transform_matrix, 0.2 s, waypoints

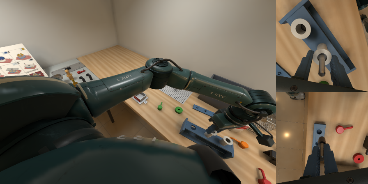R 300 -388 186, 1 0 -100, 99 15 1, 9. L 420 -154 115, 0 0 -100, -65 76 0, 35. Base. Camera 96 44 540, 57 38 -73, 55 -83 0
right matrix: -0.149 0.989 0.007 0.300 0.989 0.149 0.004 -0.388 0.003 0.007 -1.000 0.186; gripper: 0.009
left matrix: -0.756 -0.654 -0.004 0.420 -0.654 0.756 0.003 -0.154 0.001 0.005 -1.000 0.115; gripper: 0.035
base: 0.000 0.000 0.000

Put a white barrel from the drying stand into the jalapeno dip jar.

right matrix: -0.149 0.989 0.007 0.309 0.989 0.149 0.004 -0.374 0.003 0.007 -1.000 0.188; gripper: 0.008
left matrix: -0.756 -0.655 -0.003 0.421 -0.655 0.756 0.002 -0.150 0.001 0.003 -1.000 0.157; gripper: 0.032
